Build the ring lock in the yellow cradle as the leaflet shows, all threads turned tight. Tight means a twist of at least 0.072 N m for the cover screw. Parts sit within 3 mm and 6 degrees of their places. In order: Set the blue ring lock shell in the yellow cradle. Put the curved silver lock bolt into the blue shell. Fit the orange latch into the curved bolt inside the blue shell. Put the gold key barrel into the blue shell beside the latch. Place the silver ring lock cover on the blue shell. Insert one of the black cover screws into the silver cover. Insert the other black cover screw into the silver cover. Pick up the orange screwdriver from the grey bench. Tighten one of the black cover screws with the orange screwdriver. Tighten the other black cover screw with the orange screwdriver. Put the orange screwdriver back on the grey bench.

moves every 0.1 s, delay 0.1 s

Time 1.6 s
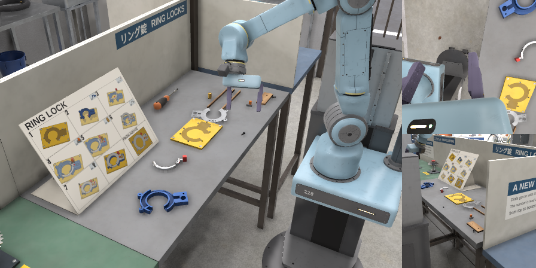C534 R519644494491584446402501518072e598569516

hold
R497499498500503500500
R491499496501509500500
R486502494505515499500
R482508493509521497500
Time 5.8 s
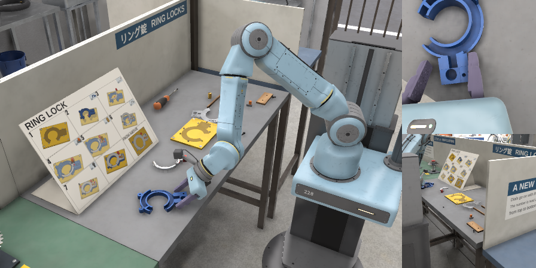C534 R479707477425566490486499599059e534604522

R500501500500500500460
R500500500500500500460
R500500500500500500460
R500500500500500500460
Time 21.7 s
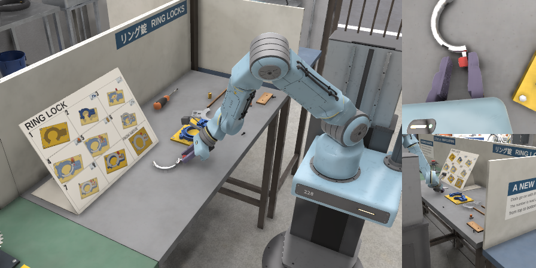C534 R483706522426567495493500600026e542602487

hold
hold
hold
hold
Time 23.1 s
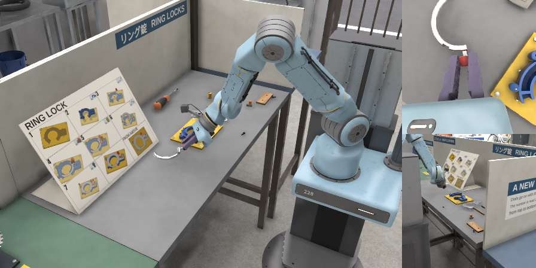C534 R484696527428567481474499596013e546594501

R503493526499471500500
R503495526500470500500
R503497526500470500500
R504498527500469501500
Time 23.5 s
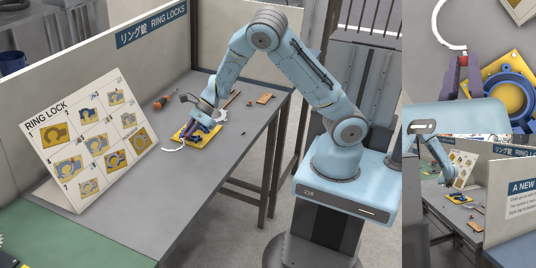C534 R485693537443567453436500577013e543595520

R505499529500469501500
R505500531500470500500
R505502531500470500500
R505504532500470500500
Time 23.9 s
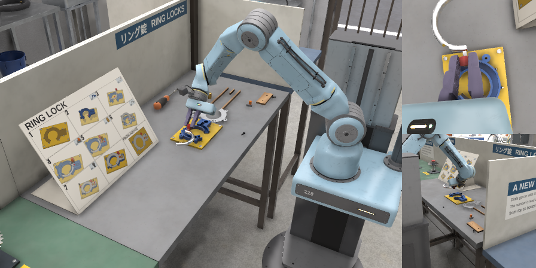C534 R487693550470567432408499540013e540602538

R505505533500472500500
R505506533500475500500
R504508531500479500500
R503508524500486500500
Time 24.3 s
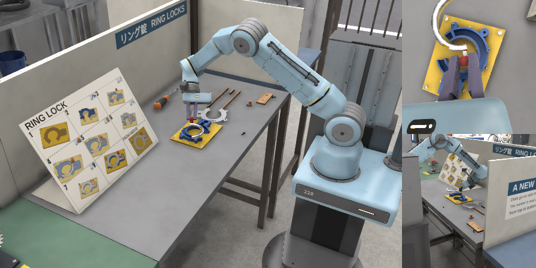C534 R489695564501567426400500499013e536614554

R502507516500493500500
R501505509
R500503505
hold
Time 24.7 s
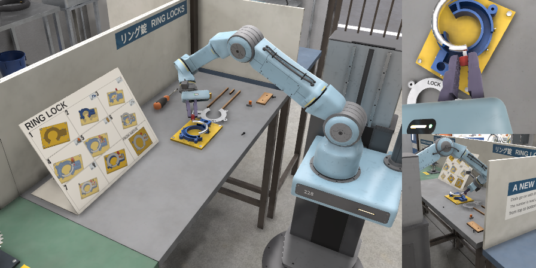C534 R490698572511567427401500485013e535621561

R500500500500499500500
hold
hold
R500503501499500499500
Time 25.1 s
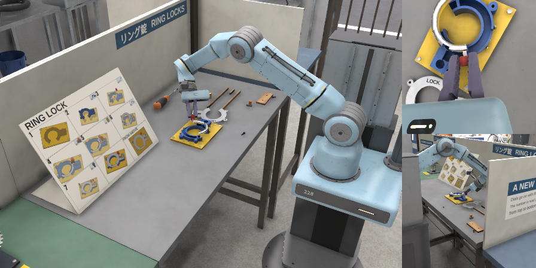C534 R489698572511567427401500484013e535622561

R500506502499499499500
R500508502
R500507500
R500508500
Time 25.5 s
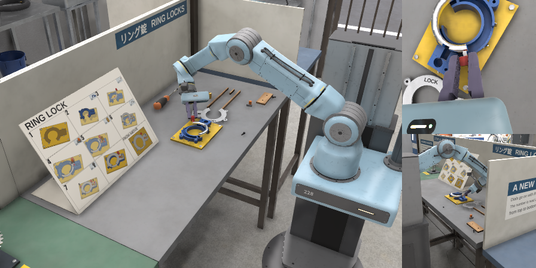C534 R489700573513567426401500483013e534624563

R500508500
hold
R500501500
hold
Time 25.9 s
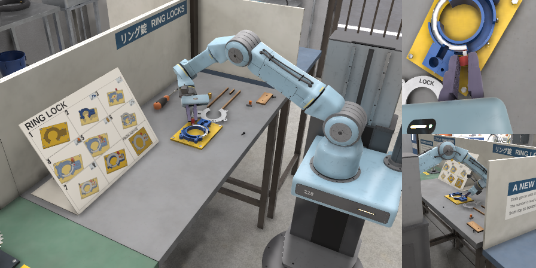C534 R489703573513567426401500483013e534626563

hold
R500500500500500499510
R500500500500500499506
hold
hold
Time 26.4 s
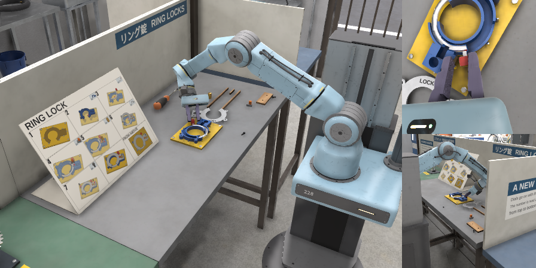C534 R489703573513567426401501483021e533626563

R500496500
R499488500
R503481502500503501500
R510478506500509500500
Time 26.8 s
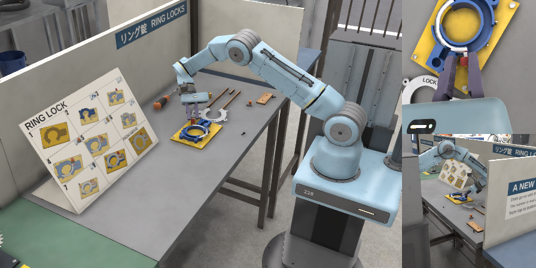C534 R489700573513567426401501484019e534625563

R519478511500516500500
R524482515500523500500
R527486517500527500500
R526490517500529500500
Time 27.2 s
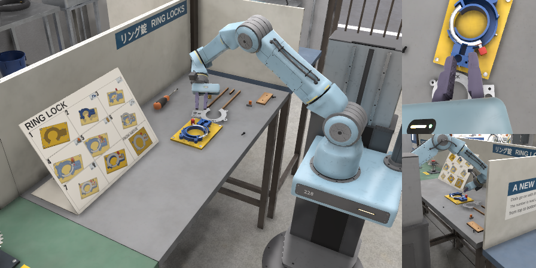C534 R498691578492567426401500512019e541613562

R527492518500529500500
R527494519500529499500
R527497519500529499500
R528498519500529500500
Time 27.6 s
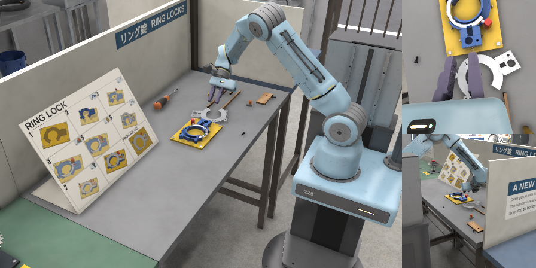C534 R509688586461567437415501553019e550602560

R528498520500529500500
R528499520500529500500
R530501520500529500500
R531501521500528500500
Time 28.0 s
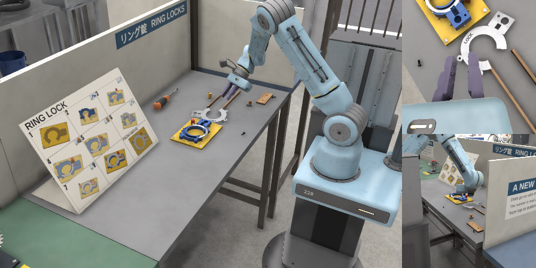C534 R522688594437567460447500585019e557596558

R532502522500528499500
R534504524500529499500
R536506524500529500500
R538508525500528500500
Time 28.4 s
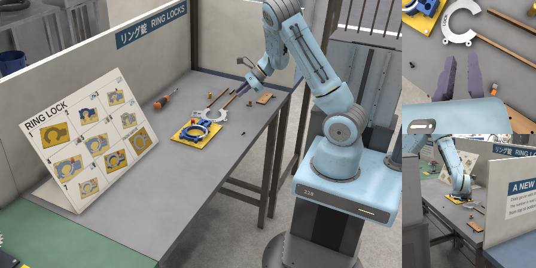C534 R537689604426567490487500599019e561593557

R537509523500523500500
R532510520500517499500
R526509515500512499500
R517507509500506500500
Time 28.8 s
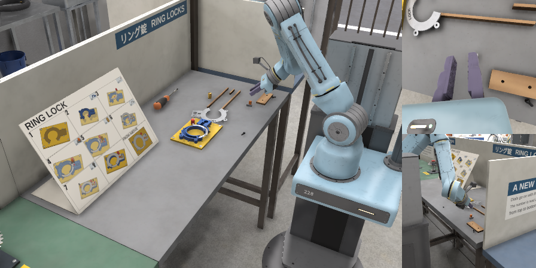C534 R550692613427567512517500599019e562594562

R510505506500502500500
R504503503
R501501501
hold
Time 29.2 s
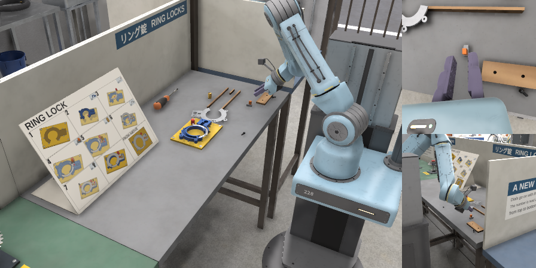C534 R556694616428567516522500597019e563596566

hold
R495506500500505500500
R489513500500511500500
R487518499500513500500
R488518499501511500500
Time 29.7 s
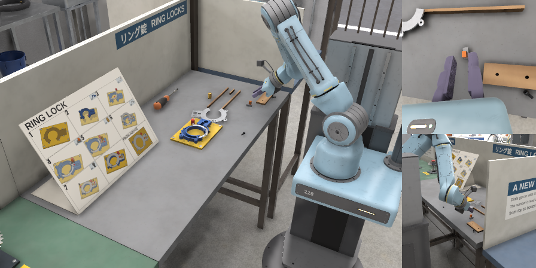C534 R553697616429567522530500596019e559598565

R493516498501507500500
R497513498
R500507499
hold
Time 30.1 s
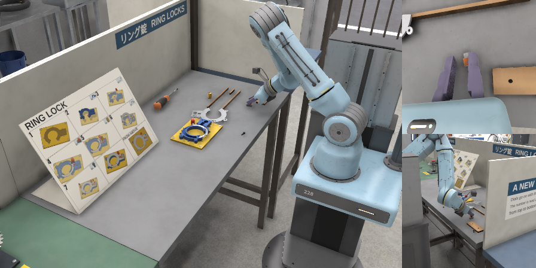C534 R550704615432567530540499592019e552604564

hold
R500500500500500500481
hold
hold
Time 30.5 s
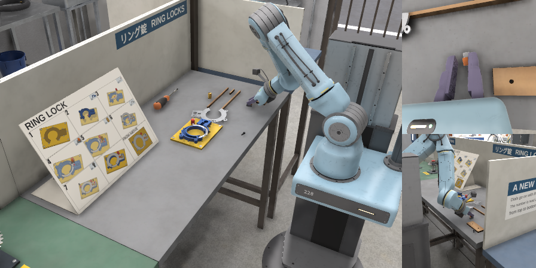C534 R550705615432567530540499592013e552604565

hold
hold
hold
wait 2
R500492500
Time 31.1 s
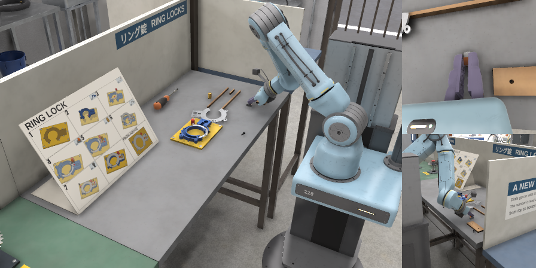C534 R550705615432567530540499592007e552604565

R498483498500498500500
R489478490500491500500
R479477483500484500500
R471481476500476500500
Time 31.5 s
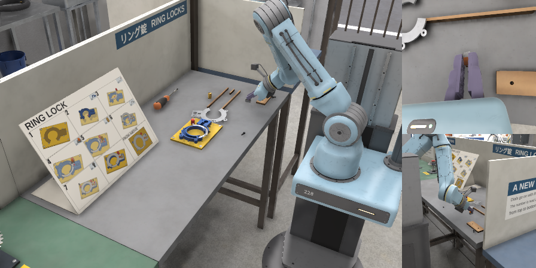C534 R547697612430567524532499595007e554599561

R468486473500471501500
R467490471500468501500
R467493471500468500500
R467496471500468500500
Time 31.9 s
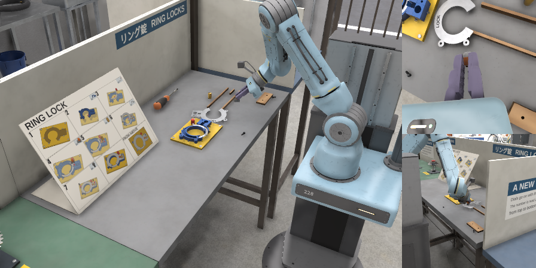C534 R533692601426567492489499599007e558594556

R467498470500468500500
R468500470500468500500
R467502470500469500500
R465504469500470500500
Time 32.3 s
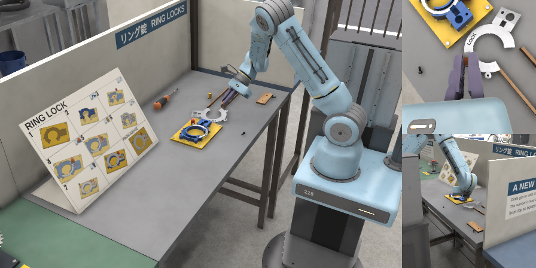C534 R519691588438567459444499583007e555595555

R465506469500470500500
R468508472499475500500
R472509476499482500500
R480508483500490501500
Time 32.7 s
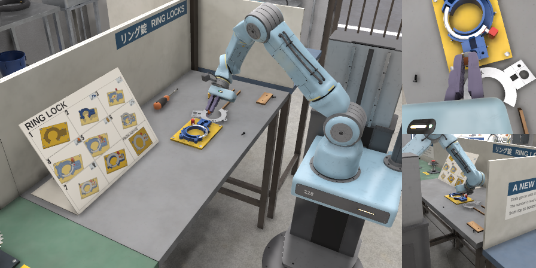C534 R504694575460567437416500554007e547601554

R487507490500496501500
R493504495500499500500
R497502497
hold
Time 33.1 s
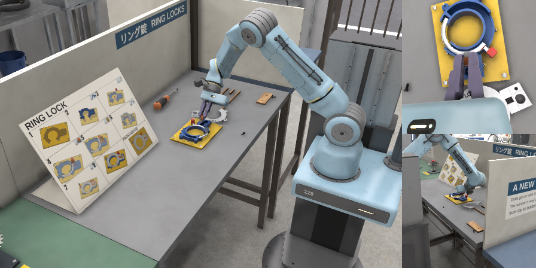C534 R499697571464567435413500549007e543605552

R500500500500500500500
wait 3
R500503500
R500505500501500500500
R500505500
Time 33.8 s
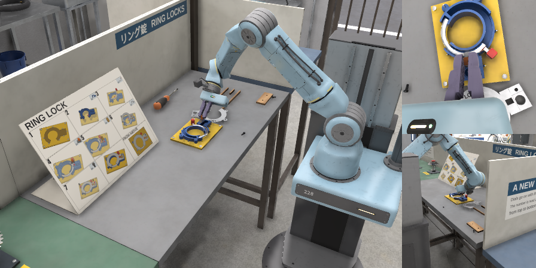C534 R499697571464567435413500548007e543605552

R501503500
R501503500
R500504500
R500504500
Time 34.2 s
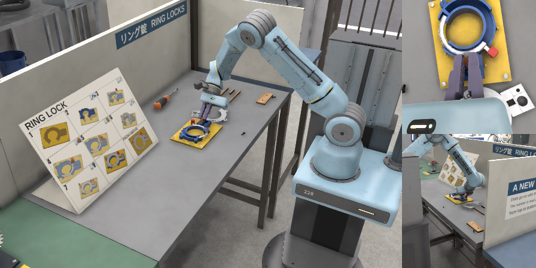C534 R499699571464568436412499548007e542606552

R500504500
R500502500
hold
hold
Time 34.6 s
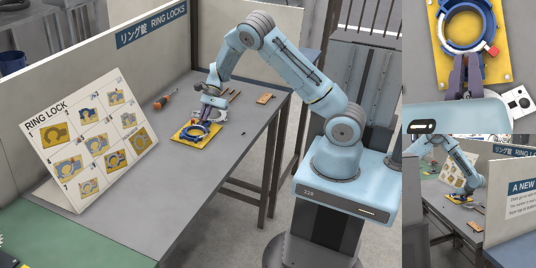C534 R499701571464567436412500548007e541607553

R500503500
R500507500
hold
R500502500
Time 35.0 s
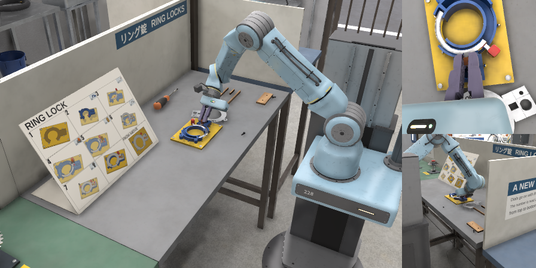C534 R499702571464567435412500548007e541608553

hold
hold
R500501500500500500510
R500501500500500500507
hold
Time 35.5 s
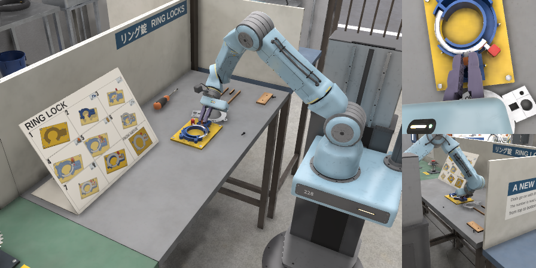C534 R499702571464567436412500548008e541608553

hold
R499495501
R499488501
R500482507
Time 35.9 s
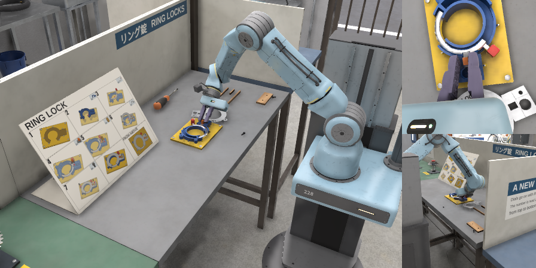C534 R499701571464567436413500548014e541608553

R502478519500502500500
R505479534500506500500
R507483546499509500500
R508488555499510501514
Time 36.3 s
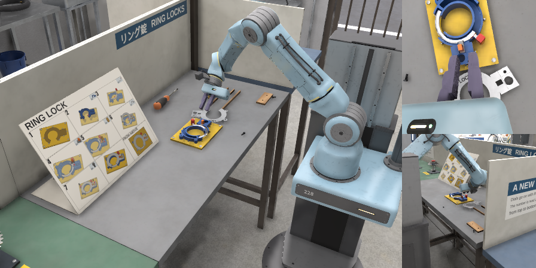C534 R500692581460567438416500553014e545605555

R509492559499511501500
R510496559499511500500
R509499559500511500500
R509502558500510501500
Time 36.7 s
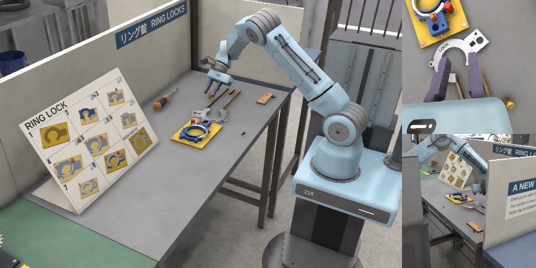C534 R504689607451567444425500566028e549610568

R509504556500509501500
R508506550500508501500
R507508541500506501500
R505507530
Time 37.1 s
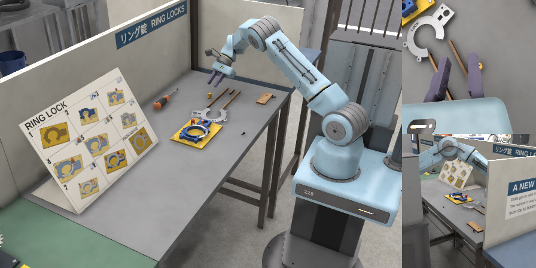C534 R508691629444566450434500575028e554620582

R503506521500502500500
R502504512
R501503505
R500501502
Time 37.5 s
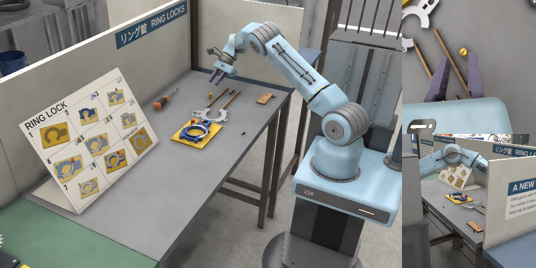C534 R509694637442566451436500576028e556627589

hold
hold
hold
R500497499500505500500
R500494497500511500500
